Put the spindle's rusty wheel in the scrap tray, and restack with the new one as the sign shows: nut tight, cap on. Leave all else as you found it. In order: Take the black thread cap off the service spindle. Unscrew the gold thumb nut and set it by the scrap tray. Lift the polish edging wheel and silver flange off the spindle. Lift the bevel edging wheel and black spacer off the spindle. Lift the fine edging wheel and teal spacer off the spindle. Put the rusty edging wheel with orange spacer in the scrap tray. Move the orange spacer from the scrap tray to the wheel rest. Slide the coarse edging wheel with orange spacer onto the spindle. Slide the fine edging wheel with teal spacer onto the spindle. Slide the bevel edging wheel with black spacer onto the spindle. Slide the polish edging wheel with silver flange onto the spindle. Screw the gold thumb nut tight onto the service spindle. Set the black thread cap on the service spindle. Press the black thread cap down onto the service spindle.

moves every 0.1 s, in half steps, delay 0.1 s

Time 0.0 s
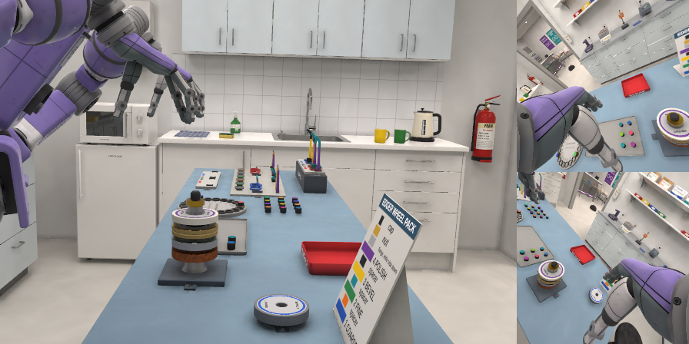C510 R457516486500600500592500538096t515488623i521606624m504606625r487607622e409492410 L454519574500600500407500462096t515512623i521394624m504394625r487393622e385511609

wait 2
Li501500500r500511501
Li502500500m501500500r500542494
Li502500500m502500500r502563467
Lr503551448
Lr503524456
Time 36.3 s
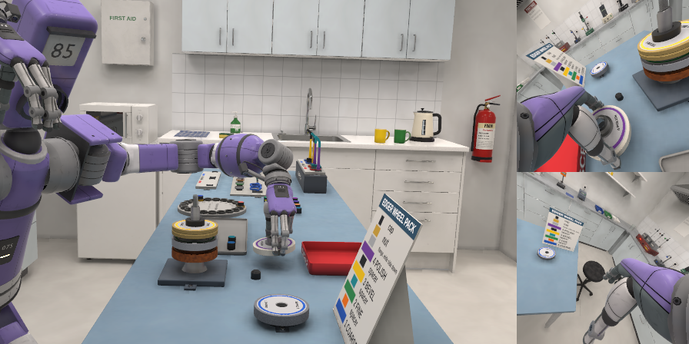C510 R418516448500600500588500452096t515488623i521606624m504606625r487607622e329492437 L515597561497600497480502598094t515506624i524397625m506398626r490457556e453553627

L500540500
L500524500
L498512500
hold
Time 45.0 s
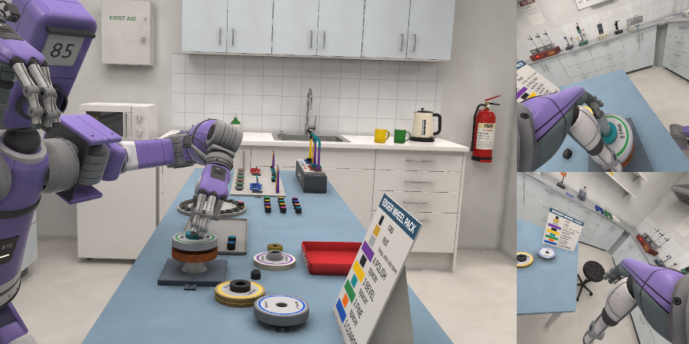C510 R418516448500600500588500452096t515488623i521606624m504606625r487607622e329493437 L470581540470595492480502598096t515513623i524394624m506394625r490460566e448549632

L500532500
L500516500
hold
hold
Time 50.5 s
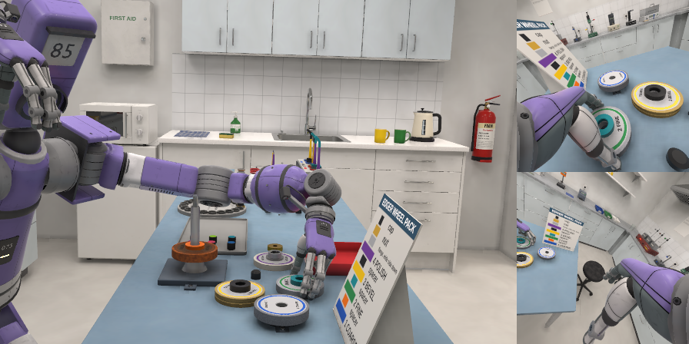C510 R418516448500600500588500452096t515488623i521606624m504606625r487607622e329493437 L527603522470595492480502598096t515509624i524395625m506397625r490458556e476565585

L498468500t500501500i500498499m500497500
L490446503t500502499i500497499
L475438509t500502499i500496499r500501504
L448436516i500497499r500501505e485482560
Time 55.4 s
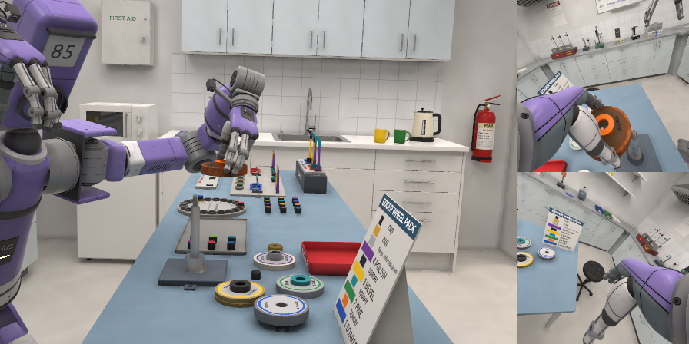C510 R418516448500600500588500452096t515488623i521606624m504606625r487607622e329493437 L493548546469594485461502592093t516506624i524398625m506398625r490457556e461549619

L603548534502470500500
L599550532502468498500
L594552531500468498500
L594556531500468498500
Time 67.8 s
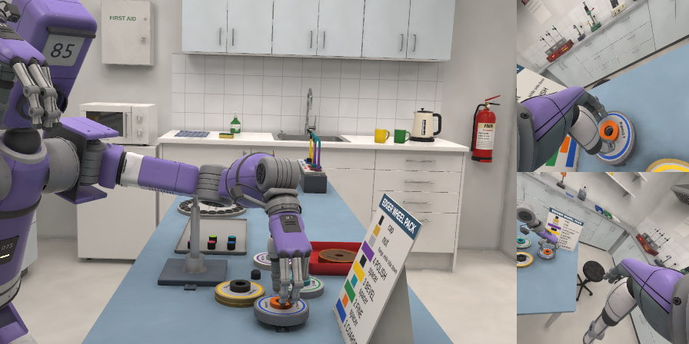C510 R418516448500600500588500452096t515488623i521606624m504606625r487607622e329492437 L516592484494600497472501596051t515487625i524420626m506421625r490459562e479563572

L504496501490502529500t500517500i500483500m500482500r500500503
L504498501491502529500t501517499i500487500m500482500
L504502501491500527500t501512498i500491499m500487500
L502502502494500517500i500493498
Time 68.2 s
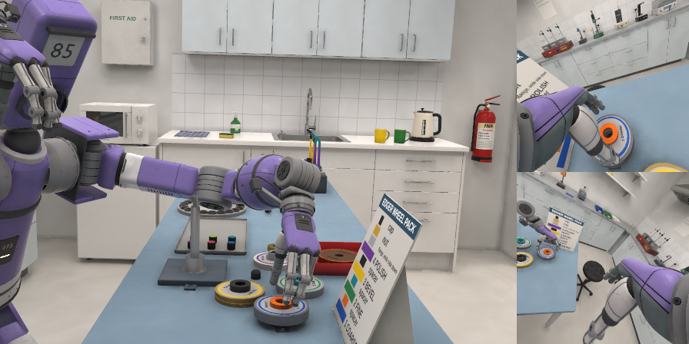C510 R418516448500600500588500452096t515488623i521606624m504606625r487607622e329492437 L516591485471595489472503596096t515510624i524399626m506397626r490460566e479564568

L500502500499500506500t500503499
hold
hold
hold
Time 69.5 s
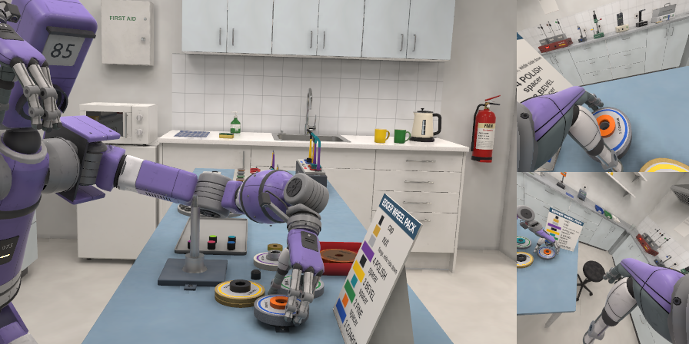C510 R418516448500600500588500452096t515488623i521606624m504606625r487607622e329492437 L516599485468594489472502596096t515513623i524394624m506394626r490460566e478568567

hold
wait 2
Lt500493502i500506502m500502500
Lt500490502i500510502m500507500
Lt500491501m500509500
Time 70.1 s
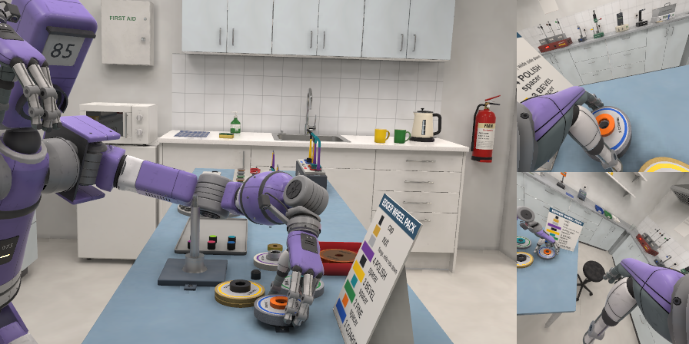C510 R418516448500600500588500452096t515488623i521606624m504606625r487607622e329492437 L516600485468594489472502596096t515509624i524398625m506397626r490460566e478568567

Lt500487503i499506502m500503501r500500499
Lt501474504i499511503m500507501r500500497
Lt502462503i498517503m500513501
L500498500t501464502i498520503m500515500r500500497
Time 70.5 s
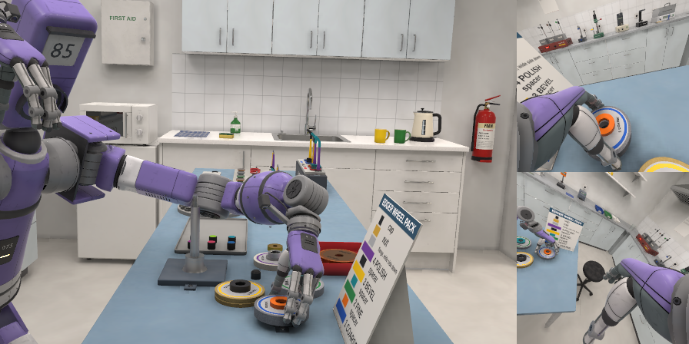C510 R418516448500600500588500452096t515488623i521606624m504606625r487607622e329492437 L516599485469594488472502596094t515506625i524397625m506397626r490460564e478568568

L500486500t501466502r500500497
L498468502
L491444511r500500497
L481428523500502500500
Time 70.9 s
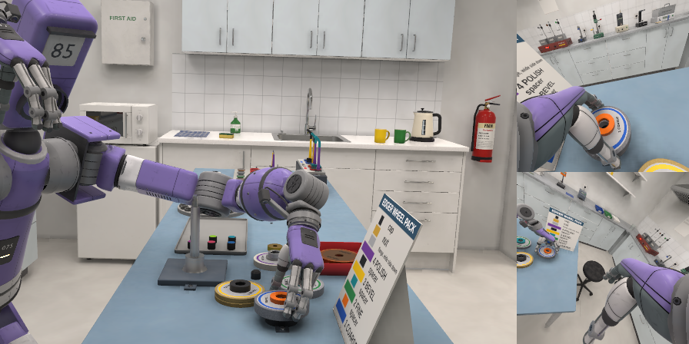C510 R418516448500600500588500452096t515488623i521606624m504606625r487607622e329492437 L515592486469594489472502596094t514506625i524398625m506397626r490460560e478566569

L468422538r500499497e504470548
L458418551500502500500
L449420561500504500500
L444424565t503466502r500499498
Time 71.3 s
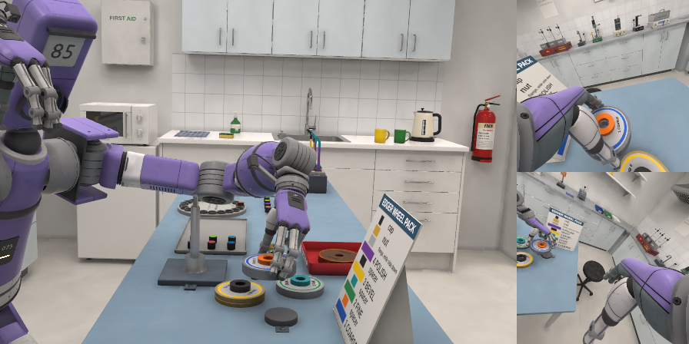C510 R418516448500600500588500452096t515488623i521606624m504606625r487607622e329493437 L507577496469594489474502596094t514506625i524398625m506397626r490459558e478560581

L442428568500504502500
L440432570500504502500
L439434574500504502500e480474569
L437440576500504502500
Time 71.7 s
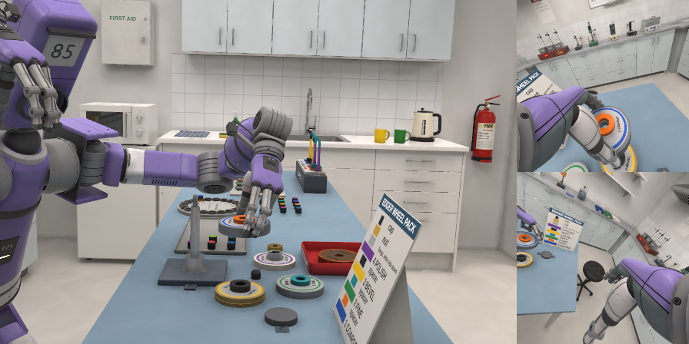C510 R418516448500600500588500452096t515488623i521606624m504606625r487607622e329493437 L493562513469594490476502597094t515506625i524398625m506397626r490458556e475556595

L437444576500504502500
L435450576500504502500
L435456576
L435464578500504502500
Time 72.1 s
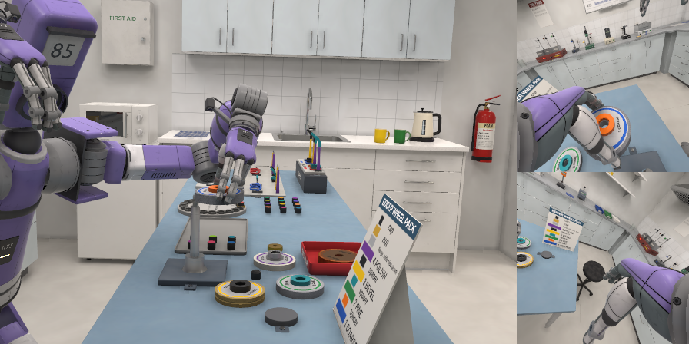C510 R418516448500600500588500452096t515488623i521606624m504606625r487607622e329492437 L480553527468594491478502598094t515506625i524398625m506397626r490458556e468552610

L444482567
L454498556
L472514534500502500500
L486520518
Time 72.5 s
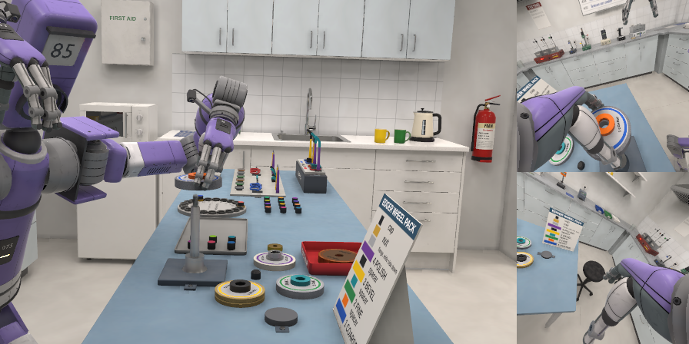C510 R418516448500600500588500452096t515488623i521606624m504606625r487607622e329492437 L471552539468594491480502598094t515506625i524398625m506397626r490458556e459551622

L495516507
hold
L502498500500500502500
hold
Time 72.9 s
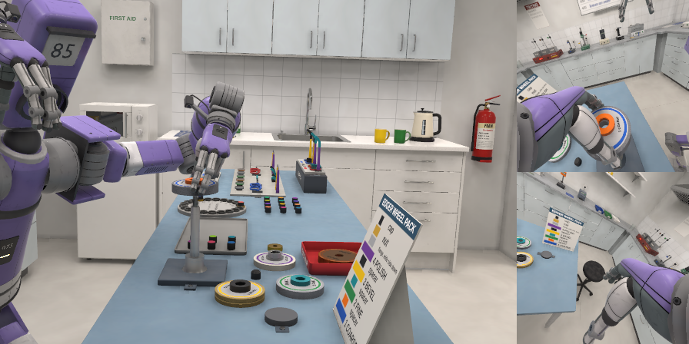C510 R418516448500600500588500452096t515488623i521606624m504606625r487607622e329492437 L470555540468594492480502598094t515506625i524398625m506397626r490458556e457551624

L500498500
L500500500
L500510500
L500524502
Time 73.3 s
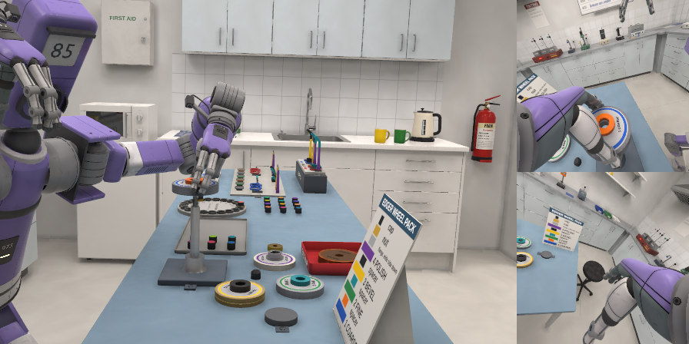C510 R418516448500600500588500452096t515488623i521606624m504606625r487607622e329492437 L470556539467594492480502598094t515506625i524398625m506397626r490458556e457551624

L500532502
L500534502
L500534500
L500534500
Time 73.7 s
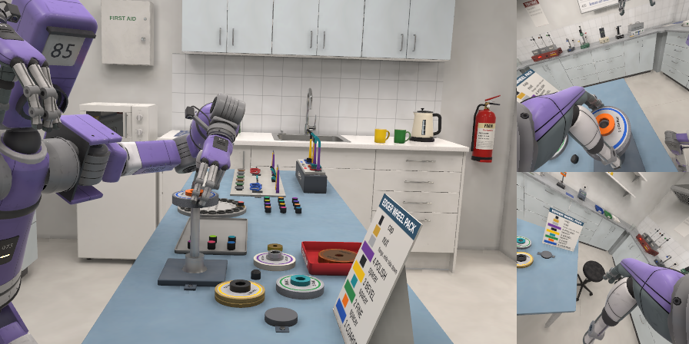C510 R418516448500600500588500452096t515488623i521606624m504606625r487607622e329492437 L470563540467594492480502598094t515506625i524398625m506397626r490458556e454551627

L500536500
L500536500t502467502i498521503m501516501r499499500
L498542500
L498552500
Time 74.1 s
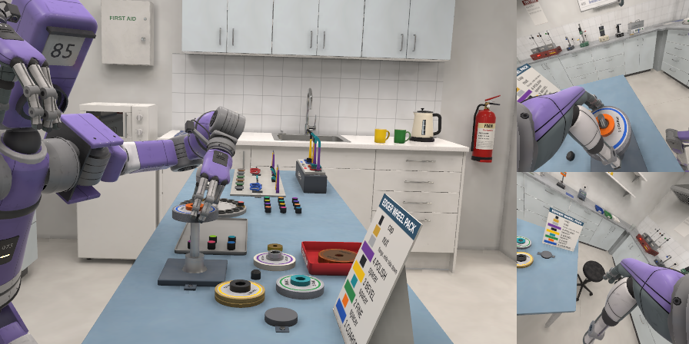C510 R418516448500600500588500452096t515488623i521606624m504606625r487607622e329492437 L470572540467594492480502598093t515506625i524398625m506398626r489457556e451551630

L500562502
L500568502
L500562500
L500550500
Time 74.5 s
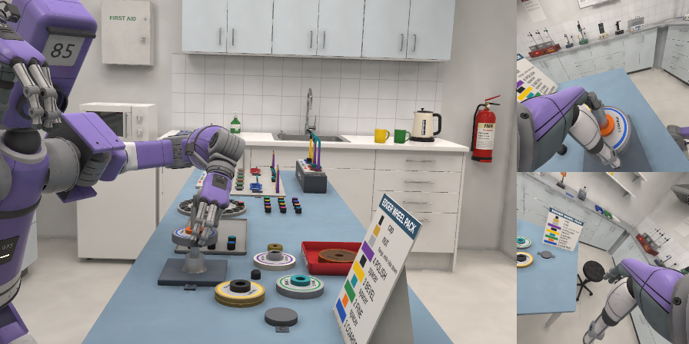C510 R418516448500600500588500452096t515488623i521606624m504606625r487607622e329492437 L470586540467594492480502598093t515506625i524398625m506398626r489457556e448551632

L500536502
L500522502
L500510500
hold
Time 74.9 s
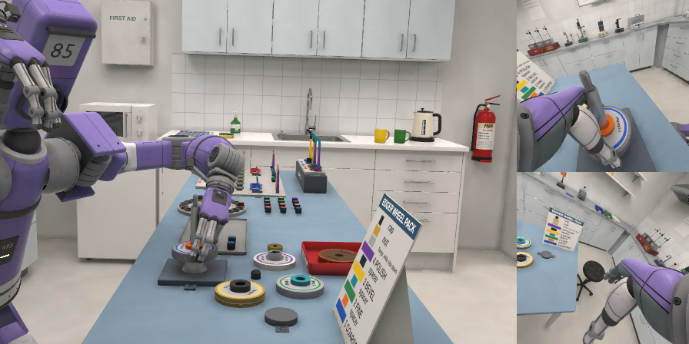C510 R418516448500600500588500452096t515488623i521606624m504606625r487607622e329492437 L470591540467594491480502598094t515506625i524398625m506398626r489457556e447551632

L500502500
hold
L498504500t501474503i498517503m500512501
Lt500490502i499506502m500505501
L500506500t500501500i500499500m500499500
Lt500501500i500499500m500499500
L500502500t500501500i500499500
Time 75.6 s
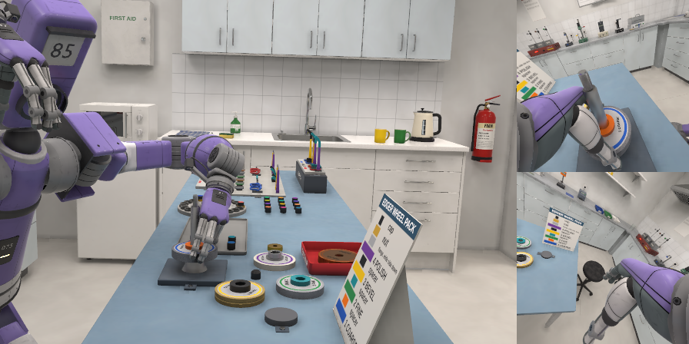C510 R418516448500600500588500452096t515488623i521606624m504606625r487607622e329492437 L470591540468594491480502598096t515509624i524396625m506396626r489457556e447551632

L498490500t500501500i500499500
L500474500i500499500
L510458497
L523452493
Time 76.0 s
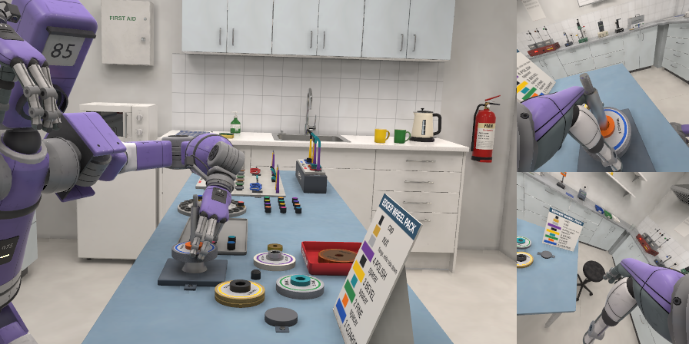C510 R418516448500600500588500452096t515488623i521606624m504606625r487607622e329492437 L470588540468594492480502598096t515510624i524395624m506396626r489457556e448551632

L550460484t500501500m500499500r500501503e541518469
L576476477500500498500t500502499r501502506e554526451
L593488470i499498499m500498499r501503507e561532438
L597498470r501502506e560534430
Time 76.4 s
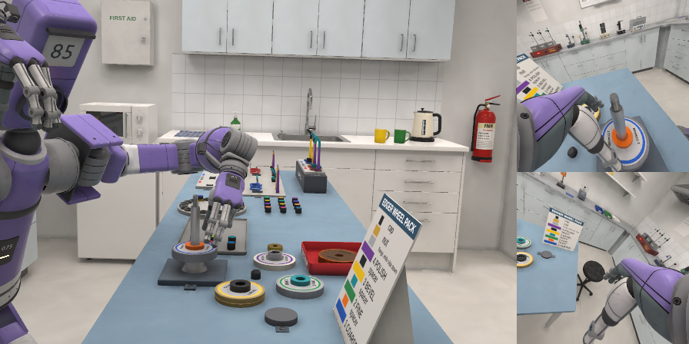C510 R418516448500600500588500452096t515488623i521606624m504606625r487607622e329493437 L483581536468594491480502598096t515512623i524396625m506395626r490459560e459557622

L597504470r500501504
L597510468
L599514468501500496500
L597520470r500500501
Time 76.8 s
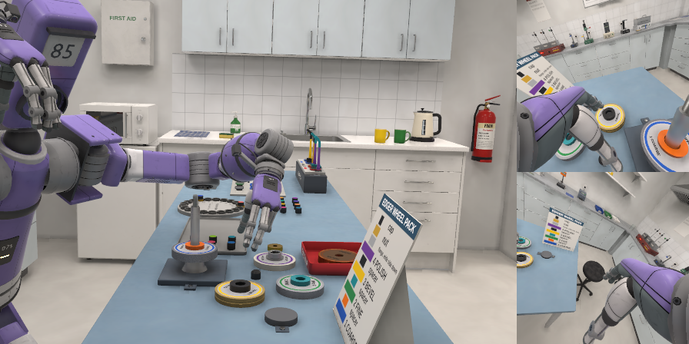C510 R418516448500600500588500452096t515488623i521606624m504606625r487607622e329493437 L506582528468595492481502598096t515512623i523398625m506394625r490460565e470561605

L589526473
L581532474
L564536480
L549540486
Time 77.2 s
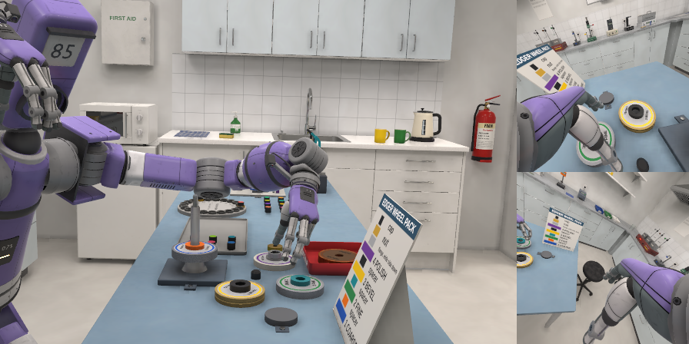C510 R418516448500600500588500452096t515488623i521606624m504606625r487607622e329493437 L522587523469595492481502598096t515512623i523398625m506394625r490460566e476562589

L529536492
L516530496
L506518499
hold
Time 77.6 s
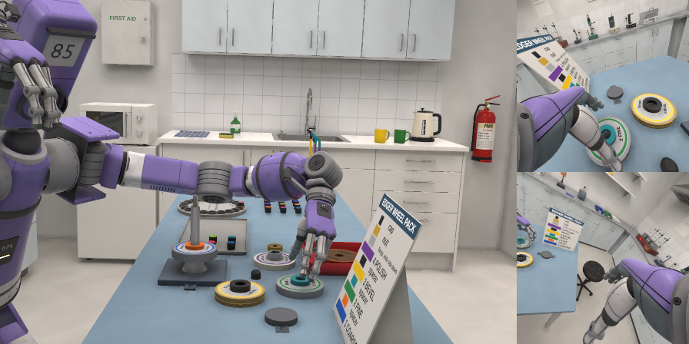C510 R418516448500600500588500452096t515488623i521606624m504606625r487607622e329493437 L527594522469595492481502598096t515512623i523398625m506394625r490460566e477563584

L500500500500500498500
hold
hold
L502512502
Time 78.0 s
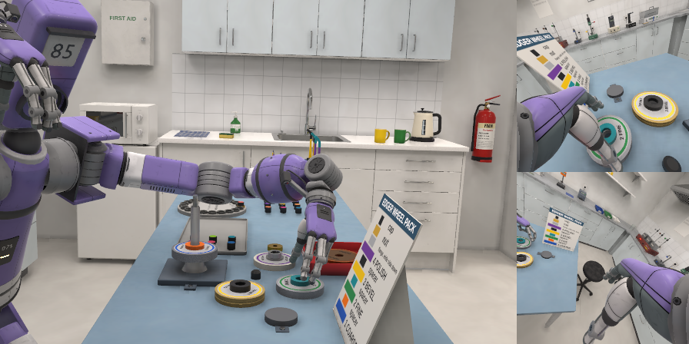C510 R418516448500600500588500452096t515488623i521606624m504606625r487607622e329493437 L527594522470595492481502598096t515512623i523398625m506394625r490460566e477563585

L502524500
L502532500e498508500
L500534500e497508504
L500528500
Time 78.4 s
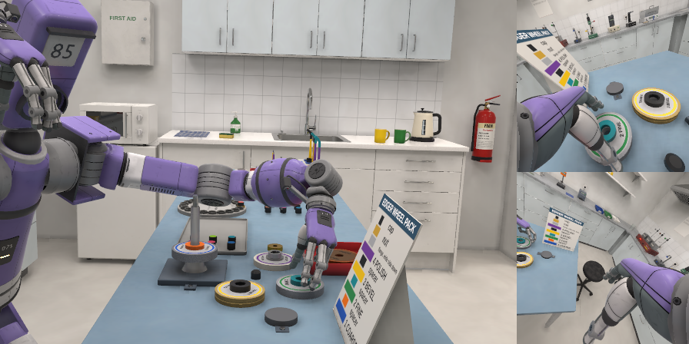C510 R418516448500600500588500452096t515488623i521606624m504606625r487607622e329493437 L527599522470595492481502598096t515512623i523398625m506394625r490460566e477565585

L500520500
L500508500
L500504500i501497499
Li501496499
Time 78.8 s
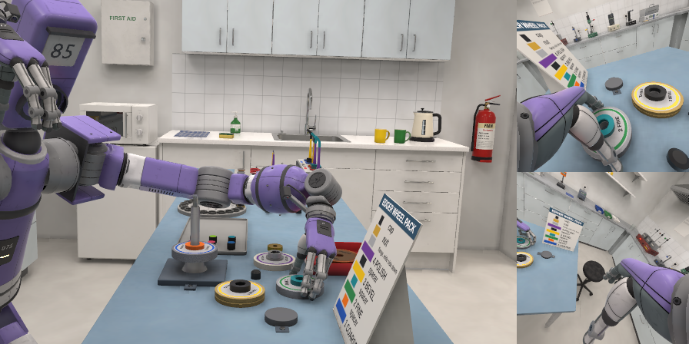C510 R418516448500600500588500452096t515488623i521606624m504606625r487607622e329493437 L527602522470595492481502598096t515512623i523396625m506394625r490460566e476566585

hold
Lt500494502i500503501m500503500
Lt500491502i500508501m500505500
Lm500505500
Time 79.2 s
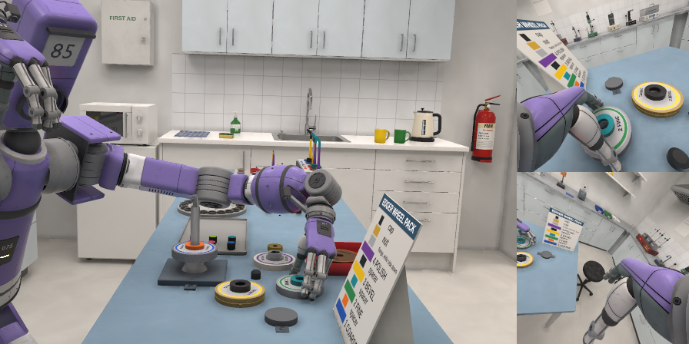C510 R418516448500600500588500452096t515488623i521606624m504606625r487607622e329493437 L527603522470595492481502598096t515511623i524395625m506395625r490460566e476566585

Lt500498501i500501500m500505500
Lt500487504i499506502m500505501r500500499
Lt500474505i499513504m500511501r500500497
L500498500t500463504i499519504m500517501
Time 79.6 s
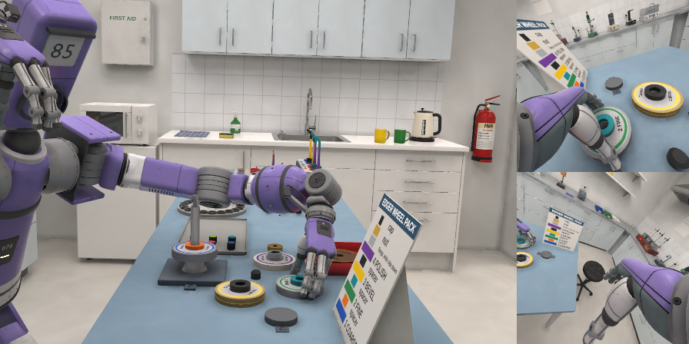C510 R418516448500600500588500452096t515488623i521606624m504606625r487607622e329493437 L527602522470595492481502598096t515509624i524397625m506398625r490460565e476566585

L500486500r500500497
L498470500t501467502i499519503r500500497
L490448503m500518500
L481432506i499519503r500500497
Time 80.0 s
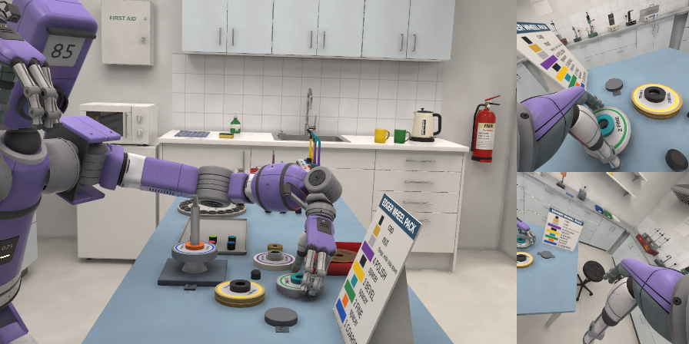C510 R418516448500600500588500452096t515488623i521606624m504606625r487607622e329493437 L527597522470595492480502598093t514506625i524398625m506398626r490460561e476564586

L467420510
L453414514r500499497
L442416517
L434420520e482474555
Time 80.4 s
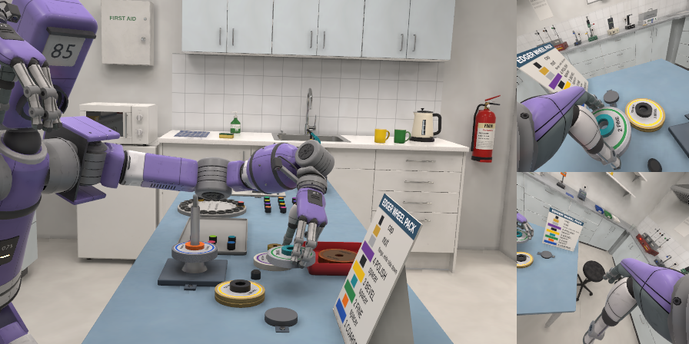C510 R418516448500600500588500452096t515488623i521606624m504606625r487607622e329493437 L519582524471595492480502598093t514506625i524398625m506398626r490459558e475560594

L426422523t503467503r500499499
L424430523
L422434524
L420438524r500499499
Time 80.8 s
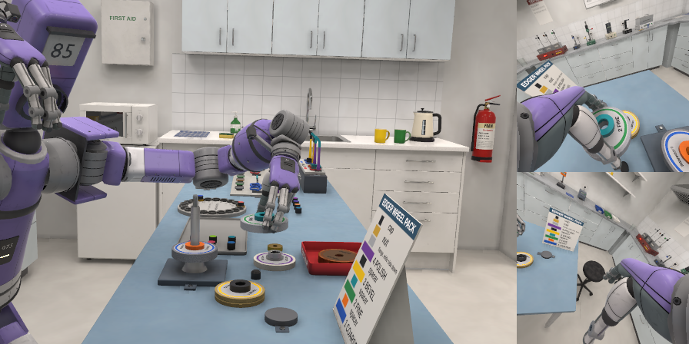C510 R418516448500600500588500452096t515488623i521606624m504606625r487607622e329492437 L504567529471595492480502598094t515507625i524398625m506398626r490458557e470555606

L415440527
L413444527
L413452527
L417464526e467482544
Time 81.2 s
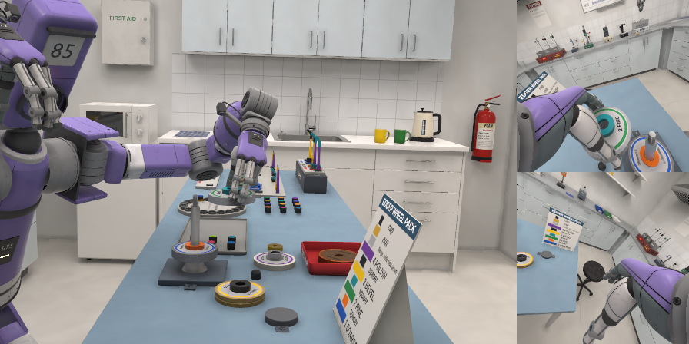C510 R418516448500600500588500452096t515488623i521606624m504606625r487607622e329492437 L486555535471595492480502598094t515507625i524398625m506398626r490457556e465552615

L428480523e463482547
L442496517e466488538
L465510510
L482516504
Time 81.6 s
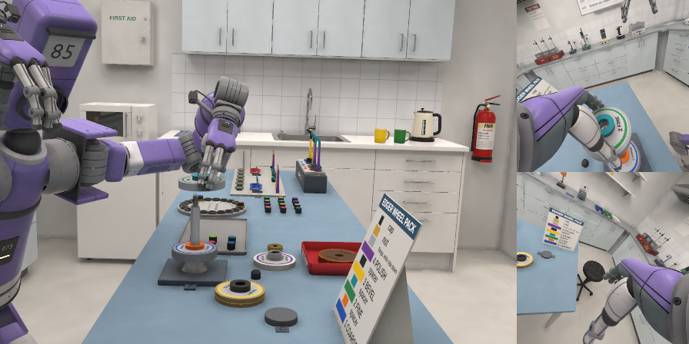C510 R418516448500600500588500452096t515488623i521606624m504606625r487607622e329493437 L471553539471595492480502598094t516507625i524398625m506398626r490457556e458549623

L494512503
hold
L502498500
hold
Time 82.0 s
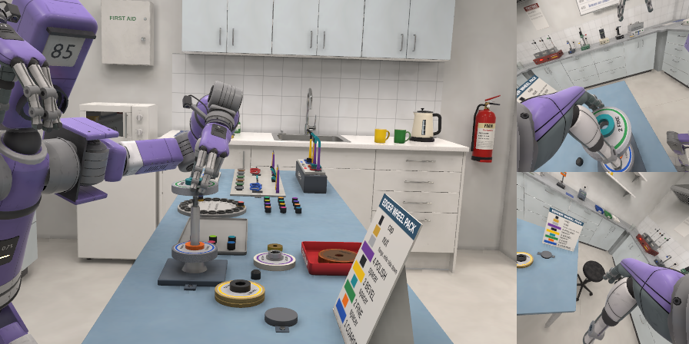C510 R418516448500600500588500452096t515488623i521606624m504606625r487607622e329493437 L470555540470595492481502598094t516507625i524398625m506398626r490457556e456549625

L500500500
L500512500
L500526502
L502534502t501467503i498519503r500499500
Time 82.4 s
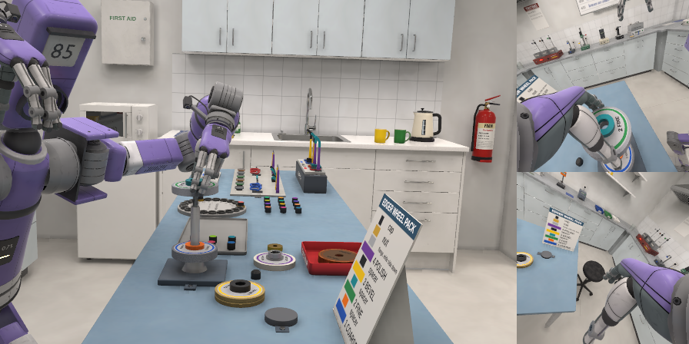C510 R418516448500600500588500452096t515488623i521606624m504606625r487607622e329493437 L470557539470595492481502598094t516507625i524398625m506398626r490457556e455549626

L502534500
L500536500
L500536500
L500536500
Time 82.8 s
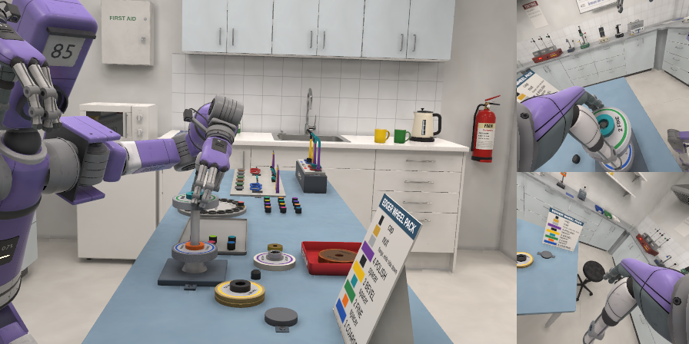C510 R418516448500600500588500452096t515488623i521606624m504606625r487607622e329493437 L470566540470595492481502598094t516507625i523398625m506398626r490457556e452550628

L500538500
L500546500
L500554500
L500558500
